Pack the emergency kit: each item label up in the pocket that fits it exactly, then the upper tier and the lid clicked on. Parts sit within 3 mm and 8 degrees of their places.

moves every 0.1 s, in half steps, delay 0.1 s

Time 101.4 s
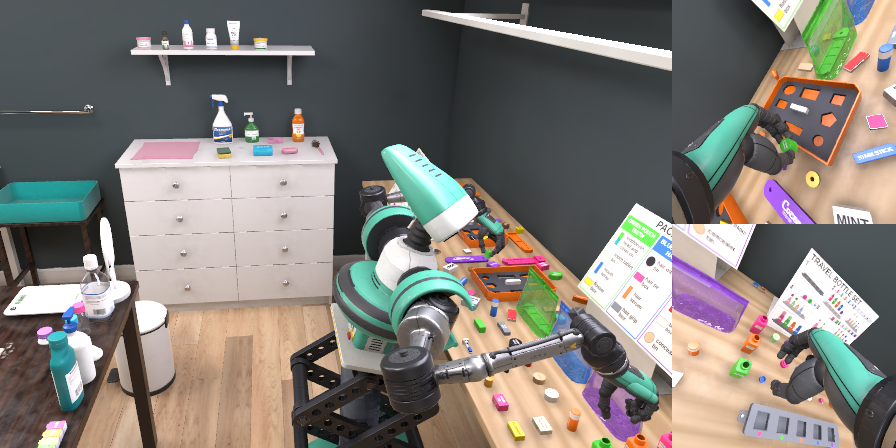C525 R641690444500600500600500498035t515521624i524572626m506572626r490540566l479540559e536665438 L638717660497600500412497548015t515468624i524438625m506438625r490457556l478458551e538681688

L496534481498508501500
L499530494
L498522500
hold
L500502500
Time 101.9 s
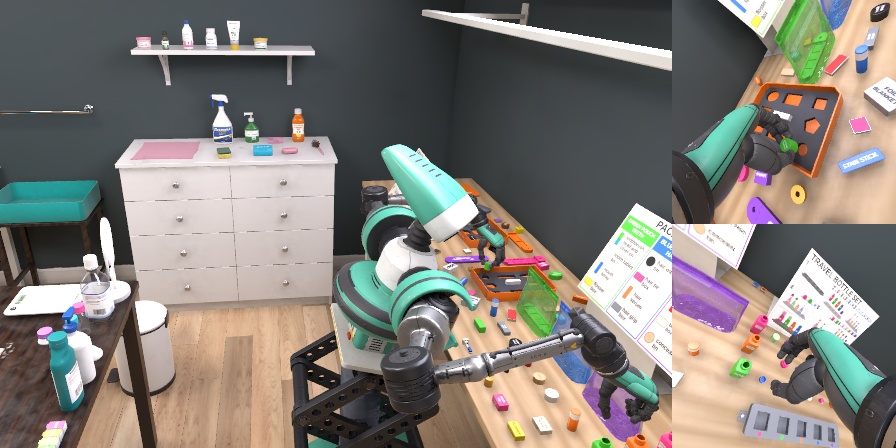C525 R641690444500600500600500498035t515521624i524572626m506572626r490540566l479540559e536665438 L637725654496600499416497554015t515468624i524438625m506438625r490457556l478458550e539681689

hold
hold
L499506498500500498500
L497512497
L495518497500500498500
L497520497
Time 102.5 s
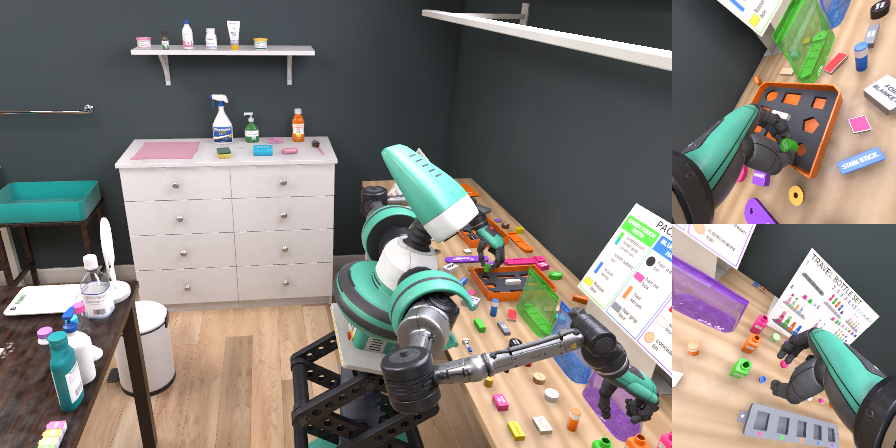C525 R641690444500600500600500498035t515521624i524572626m506572626r490540566l479540559e536665438 L637726654497600499416497554015t515468624i524438625m506438625r490457556l478458550e538681688

L499522498500500498500
L500522498
L498520500
L498516500
L500510500
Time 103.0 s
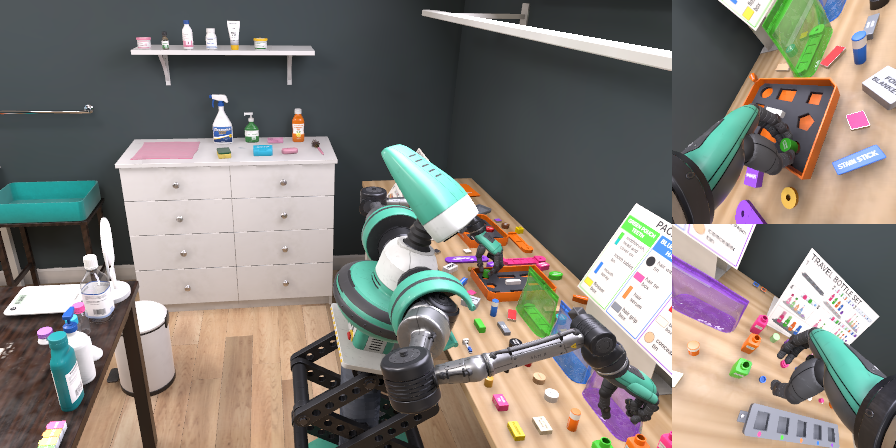C525 R641690444500600500600500498035t515521624i524572626m506572626r490540566l479540559e536665438 L636732653498600500416498554015t515468624i524438625m506438625r490457556l478458550e537682688

L502506500
L500504500501500496500
L498504500502500492500
L498504500502500492500
hold
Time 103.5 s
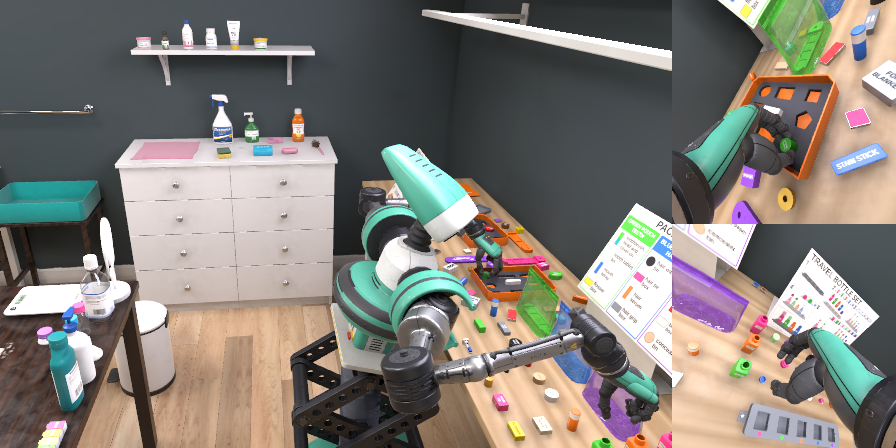C525 R641690444500600500600500498035t515521624i524572626m506572626r490540566l479540559e536665438 L636734653500600500416500554015t515468624i524438625m506438625r490457556l478458550e536682688

L500500500
hold
hold
Lt500494499i499504499m500503499
Lt500501500i500501500m500501500
Li500499500m500499500
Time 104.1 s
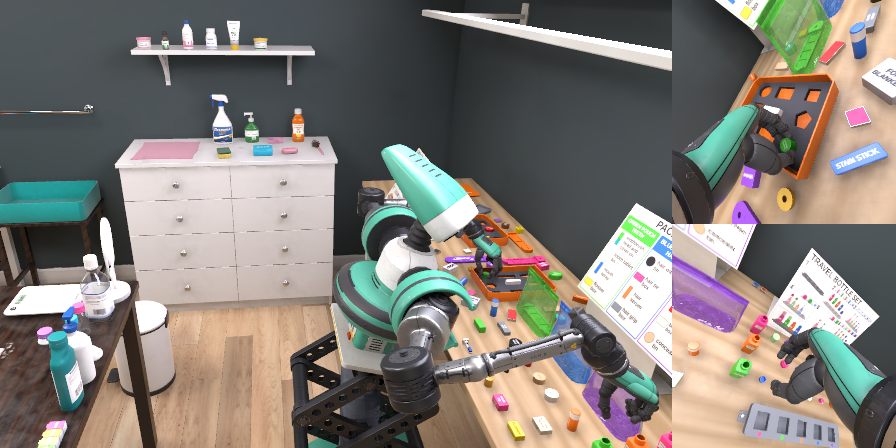C525 R641690444500600500600500498035t515521624i524572626m506572626r490540566l479540559e536665438 L636734653502600501416501554015t515468624i524438625m506438625r490457556l478458550e535682688

Lt500501500i500498500m500498500
Lt500501500i500497500m500497500
Lt500502500i500497500
Lm500498500
Li500498500r500502504l500502503
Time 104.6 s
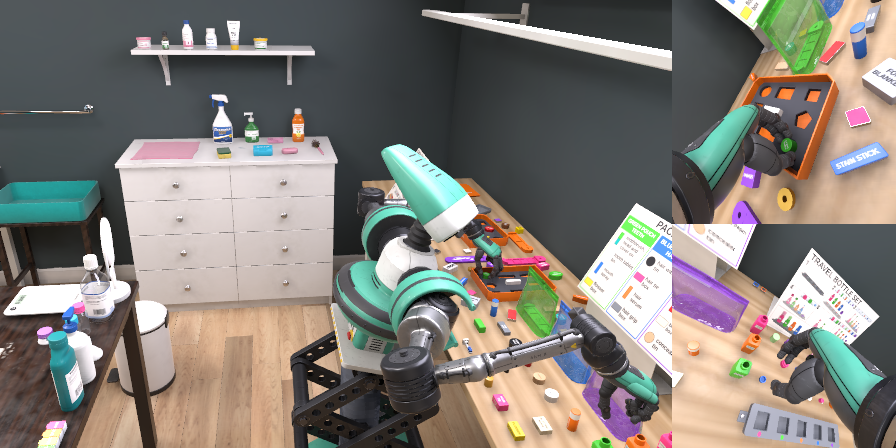C525 R641690444500600500600500498035t515521624i524572626m506572626r490540566l479540559e536665438 L636734653502600501416501554021t515471624i524435625m506435625r490457556l478458550e535682688

L500488500r500501504l500501503
L498468500t500501500m501499500r500502507l501502506
L502446500500498500500l501501503
L510430500500496500500r500500504
L536430505500488500500r500500502l500500502
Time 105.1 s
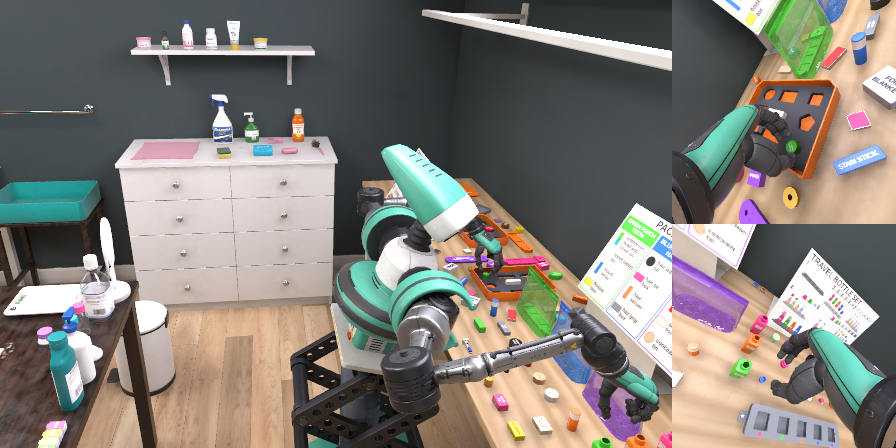C525 R641690444500600500600500498035t515521624i524572626m506572626r490540566l479540559e536665438 L636728653502600501416501554025t515473624i524433625m506433625r490459562l479460556e535682688

L572444507500478502500r500500502l500500503
L606464511500468502500l500500502
L628480514498460500500r500500502l500500502e610458497
L638492515498456500500e616454487
L640496515500456500500e618454473
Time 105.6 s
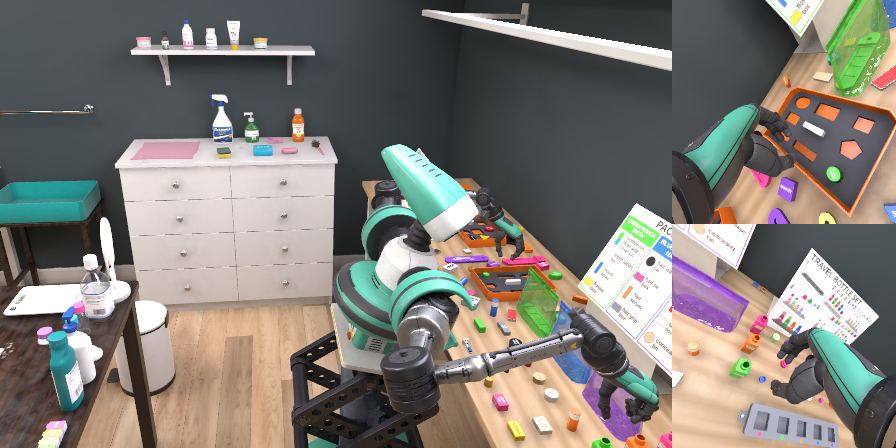C525 R641690444500600500600500498035t515521624i524572626m506572626r490540566l479540559e536665438 L656716655500600500406500535025t515473624i524433625m507433625r490459565l478460558e553675689

L636502516502456500500e620464461
L632502515500458498500e612472453
L618506514500462498500r500501500e605482447
L602510512500468498500e591490446
L576518508502474499500
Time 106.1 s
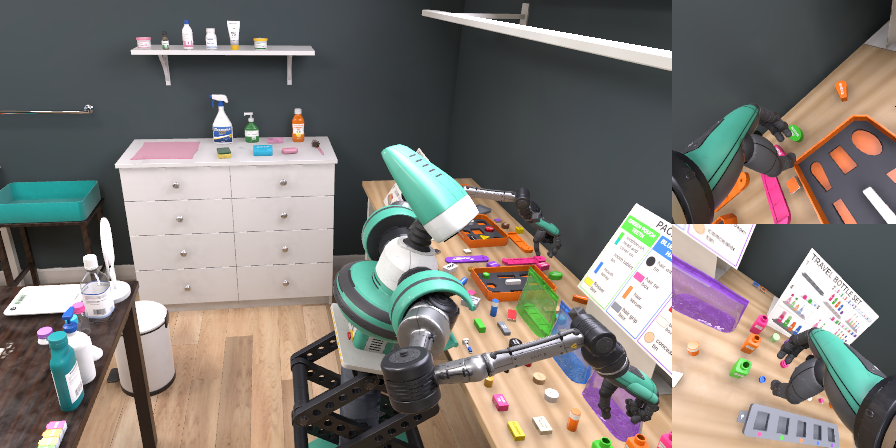C525 R641690444500600500600500498035t515521624i524572626m506572626r490540566l479540559e536665438 L689716659499600499400499500025t515473624i524433625m507433625r490459566l478460559e583667679

L550528506503482497500
L525536506
L509534506500496498500
L501524502
hold
